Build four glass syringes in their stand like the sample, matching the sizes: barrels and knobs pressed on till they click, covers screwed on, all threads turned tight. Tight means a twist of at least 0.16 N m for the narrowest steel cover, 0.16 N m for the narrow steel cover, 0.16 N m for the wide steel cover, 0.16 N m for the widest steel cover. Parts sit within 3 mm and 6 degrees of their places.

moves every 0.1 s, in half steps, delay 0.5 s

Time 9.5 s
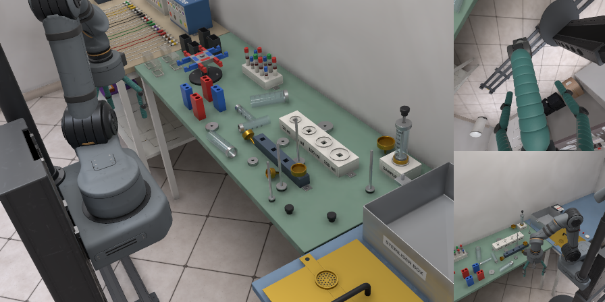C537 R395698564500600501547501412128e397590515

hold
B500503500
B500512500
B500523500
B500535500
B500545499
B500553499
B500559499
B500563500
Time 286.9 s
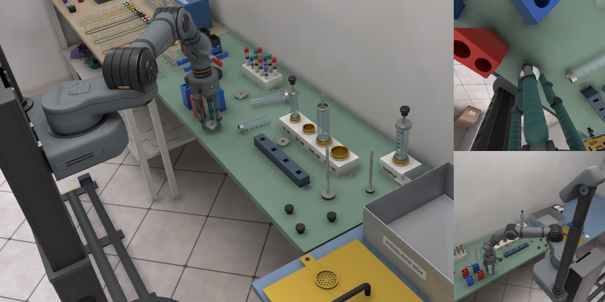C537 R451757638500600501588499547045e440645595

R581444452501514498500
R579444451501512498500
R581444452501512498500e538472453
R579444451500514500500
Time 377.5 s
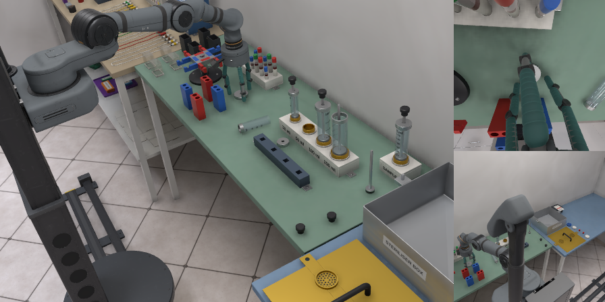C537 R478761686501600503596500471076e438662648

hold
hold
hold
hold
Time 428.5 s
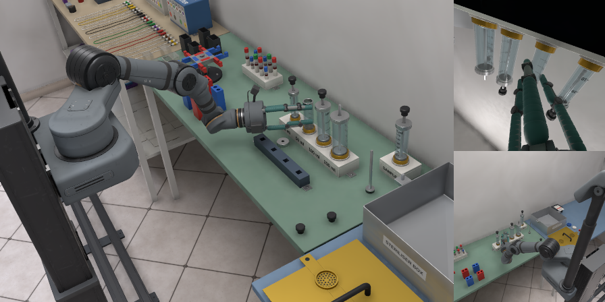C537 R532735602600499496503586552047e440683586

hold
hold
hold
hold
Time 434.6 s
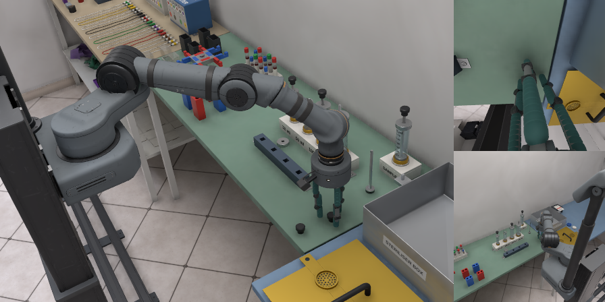C537 R537760511500600500596500471045e485658520

hold
hold
hold
R500472504500502500500
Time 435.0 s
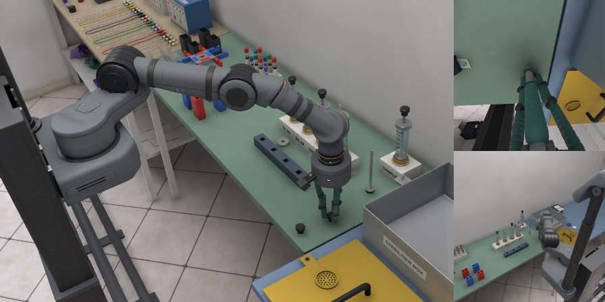C537 R537760511500600500596500471025e486658520

R504442512500504500500
R511426537498510499500
R515426560498516499500
R523422573498518499500
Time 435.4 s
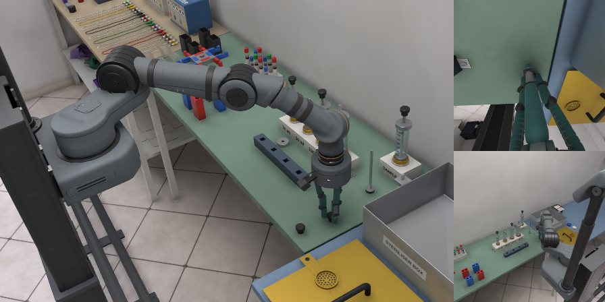C537 R537760511500600500596500471024e486658520

R523422573501520498500e498462544
R520422570501520498500e497466542
R520420570501518498500
R522418571499518497500
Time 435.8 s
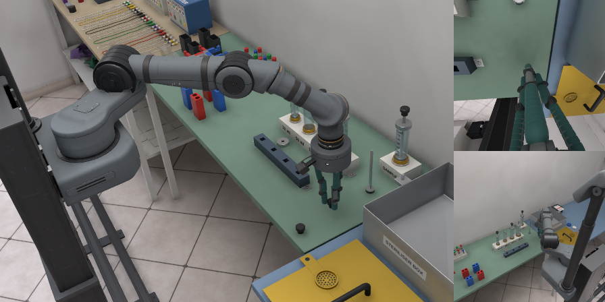C537 R538748516501600500594499465024e484651523

R524420570499520497500
R524422571501520498500
R522422571501518496500
R524424571501518496500
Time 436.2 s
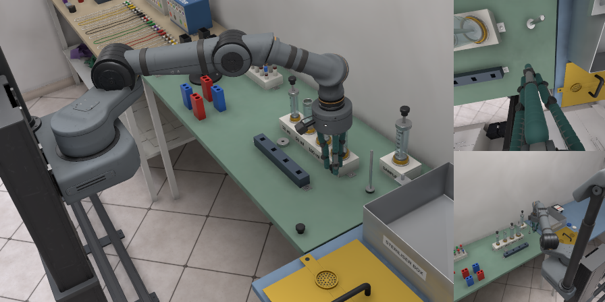C537 R543728534503600499587497451024e483640535

R523428573501518498500
R522444569501516498500
R522460560501514498500e527510513
R514490546503510499500e523526507
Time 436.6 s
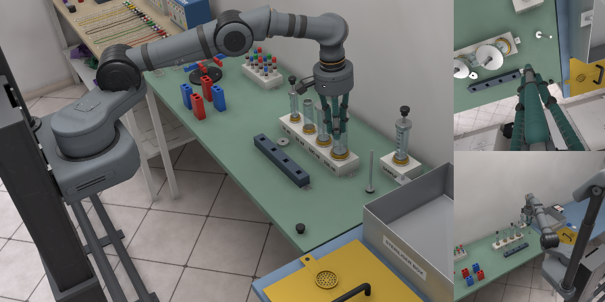C537 R547713548505600499580495440024e485633541

R508522529503506499500e510530506
R504528517e502524505
Re499514504
hold
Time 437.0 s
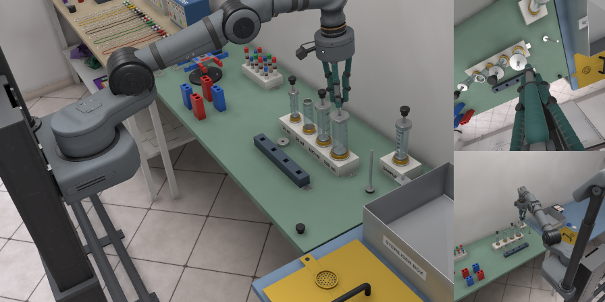C537 R551699563506600498571494430024e489629548

hold
R498504499
R497510503
R497512503
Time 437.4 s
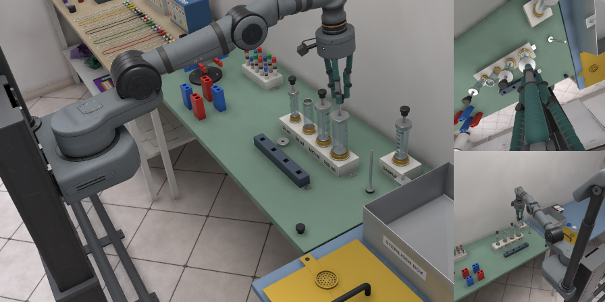C537 R552701568507600498568494427024e492634549

R497512501
R500514500
R501514498
R501510498
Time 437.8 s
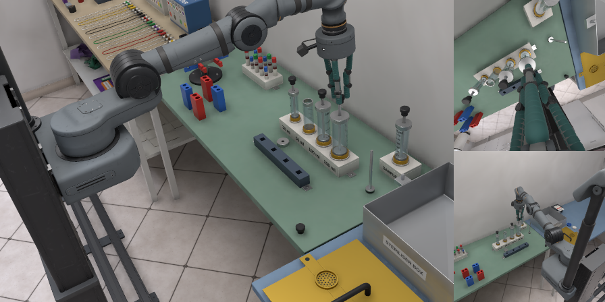C537 R552701568507600499568494427024e492635549

R500504500
hold
hold
R500508500
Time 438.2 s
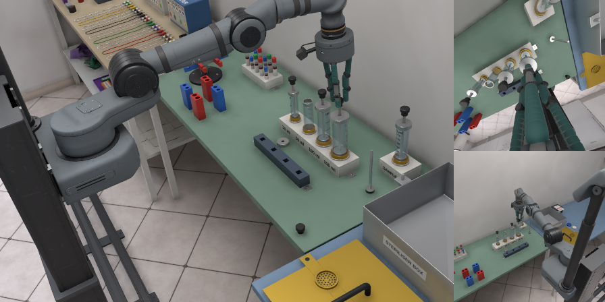C537 R551704569507600498568494427024e491636550

R500516500
R500524500
R502530501
R502534501
R502536501
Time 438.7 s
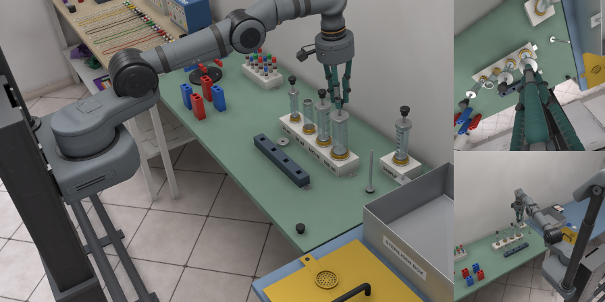C537 R551705568507600498568494427024e491637550

hold
hold
R500534500499500504515
hold
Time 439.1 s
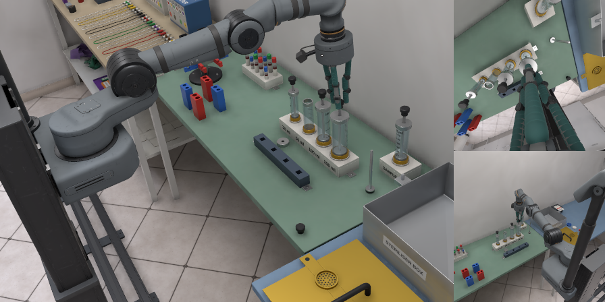C537 R551706568508600499568494427024e491638550

hold
hold
R498494499501500498500
hold
